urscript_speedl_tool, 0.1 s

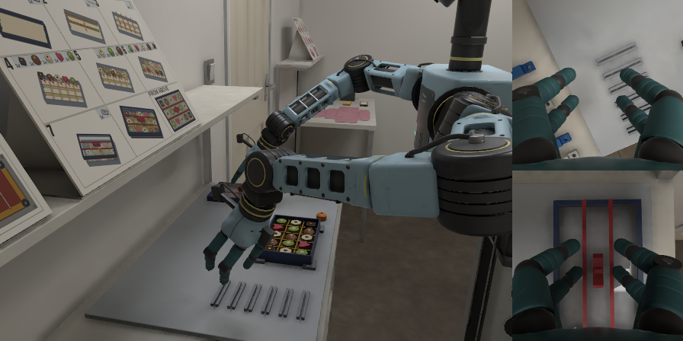R -43 480 1331, -53 84 12, 23 0 97, 36, tips 19 -27 130, 19 26 131, -19 26 130, -19 -26 130. L -45 421 718, -33 91 27, 62 -1 79, 48, tips 19 32 131, 19 -32 131, -19 -32 131, -19 32 131. Base. Camera 1364, 0 32 95, 100 -1 0

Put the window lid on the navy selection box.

speedl(in_tool([-0.010, 0.001, 0.002, 0.00, 0.00, 0.00]), a=5) # right
rq_move(188) # right
set_thumb([0.000, 0.000, 0.000]) # right
set_index([0.000, -0.020, 0.002]) # right
set_middle([0.000, -0.020, 0.002]) # right
set_ring([0.000, 0.000, 0.000]) # right
speedl(in_tool([0.000, 0.000, 0.000, 0.00, 0.00, 0.00]), a=5) # left
rq_move(145) # left
set_thumb([0.000, 0.000, 0.000]) # left
set_index([0.000, 0.000, 0.000]) # left
set_middle([0.000, 0.000, 0.000]) # left
set_ring([0.000, 0.000, 0.000]) # left
set_base([0.000, 0.000, 0.00])
